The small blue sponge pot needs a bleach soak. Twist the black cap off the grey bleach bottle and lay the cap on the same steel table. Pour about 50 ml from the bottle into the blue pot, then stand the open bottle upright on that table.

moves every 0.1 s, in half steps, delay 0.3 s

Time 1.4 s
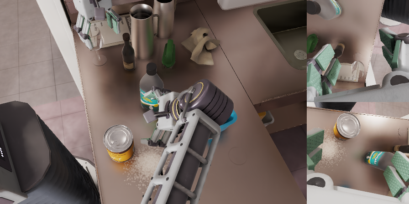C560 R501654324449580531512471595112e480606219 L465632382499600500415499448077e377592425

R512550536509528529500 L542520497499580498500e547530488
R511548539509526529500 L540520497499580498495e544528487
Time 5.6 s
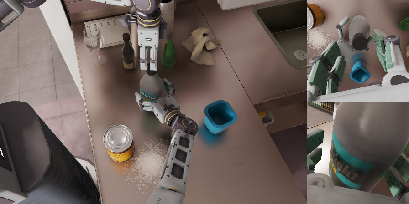C560 R500703381451517585587499550112e494648248 L498652379500600500505500600062e406613414

R497496499500500500460
R497496499500500500460
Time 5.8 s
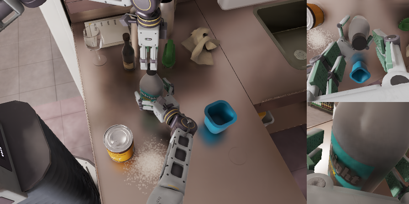C560 R500703381451517585587500550112e494648248 L498652379500600500505500600062e406613414

R498496501500500500460
R498496501500500500460
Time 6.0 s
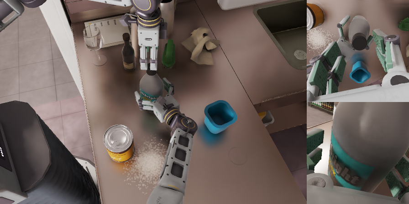C560 R500703381451517585587500550105e494648248 L498652379500600500505500600062e406613414

R498498501500500500490
R496498500500500500490
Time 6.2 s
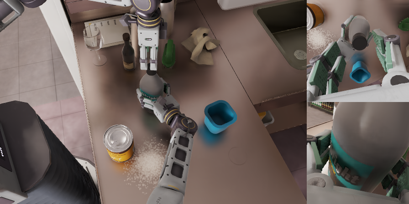C560 R500703381451517585587500550077e494648248 L498652379500600500505500600062e406613414

R496498500500500500490
hold
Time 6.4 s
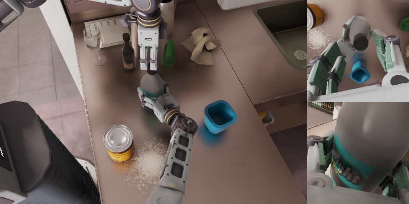C560 R500703381451517585587500550076e494649248 L498652379500600500505500600062e406613414

hold
hold
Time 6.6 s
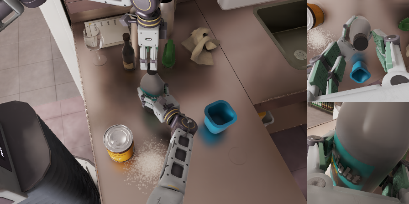C560 R500703381451517585587500550076e494649248 L498652379500600500505500600062e406613414

hold
L501512504
L507530506499500498494
L508546505
R498498501 L504550505500500500490
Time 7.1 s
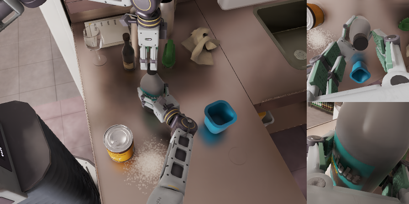C560 R500703381451517585587500550076e494649248 L498653379500600500505500600062e406614414

L501544502
L498530501
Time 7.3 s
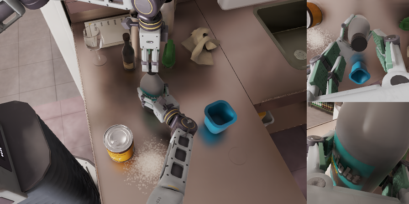C560 R500703381451517585587500550076e494649248 L500658380500600500505500600056e407617415

L496514500
hold
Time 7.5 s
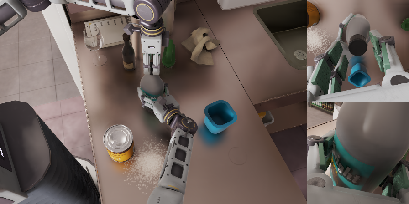C560 R500703381451517585587500550076e494649248 L500664380500600500505500600052e407619416

hold
L498496501499500498460
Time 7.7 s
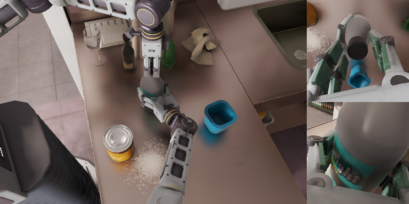C560 R500703381451517585586500550076e494649248 L500666380500600500505500600052e407620416

L498496501499500498460
L498498501500500500460
